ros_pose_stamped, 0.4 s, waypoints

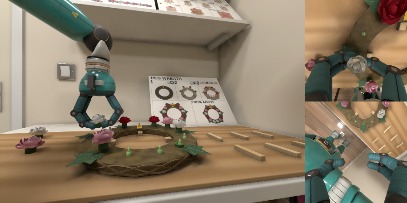R 300 -143 1169, -1 1 -100, 70 -71 -1, 49, tips 0 -33 130, 12 32 131, -12 32 131. L 508 79 910, -1 0 -100, -12 -99 0, 8, tips 0 17 130, 12 -8 131, -12 -9 131. Base. Head -9 0. Camera 184 -15 980, 99 -16 0, -16 -99 0
right_pose: {position: {x: 0.2998, y: -0.1432, z: 1.1687}, orientation: {x: -0.925, y: -0.381, z: 0.003, w: 0.004}}
right_gripper: {position: 0.0485}
right_thumb: {thumb_x: 0.0000, thumb_y: -0.0334, thumb_z: 0.1300}
right_index: {index_x: 0.0115, index_y: 0.0322, index_z: 0.1312}
right_middle: {middle_x: -0.0115, middle_y: 0.0322, middle_z: 0.1314}
left_pose: {position: {x: 0.5082, y: 0.0789, z: 0.9099}, orientation: {x: -0.998, y: 0.060, z: 0.003, w: 0.002}}
left_gripper: {position: 0.0082}
left_thumb: {thumb_x: 0.0000, thumb_y: 0.0168, thumb_z: 0.1299}
left_index: {index_x: 0.0115, index_y: -0.0084, index_z: 0.1308}
left_middle: {middle_x: -0.0115, middle_y: -0.0086, middle_z: 0.1310}
base: {forward: 0.0000, left: 0.0000, turn_left: 0.000}
head: {pan: -0.164, tilt: -0.001}

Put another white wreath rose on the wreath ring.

right_pose: {position: {x: 0.2997, y: -0.1431, z: 1.1686}, orientation: {x: -0.925, y: -0.381, z: 0.003, w: 0.004}}
right_gripper: {position: 0.0492}
right_thumb: {thumb_x: 0.0000, thumb_y: -0.0336, thumb_z: 0.1298}
right_index: {index_x: 0.0115, index_y: 0.0324, index_z: 0.1312}
right_middle: {middle_x: -0.0115, middle_y: 0.0329, middle_z: 0.1315}
left_pose: {position: {x: 0.5086, y: 0.0790, z: 0.8969}, orientation: {x: -0.998, y: 0.060, z: 0.002, w: 0.002}}
left_gripper: {position: 0.0058}
left_thumb: {thumb_x: 0.0000, thumb_y: 0.0149, thumb_z: 0.1291}
left_index: {index_x: 0.0115, index_y: -0.0068, index_z: 0.1297}
left_middle: {middle_x: -0.0115, middle_y: -0.0069, middle_z: 0.1300}
base: {forward: 0.0000, left: 0.0001, turn_left: 0.000}
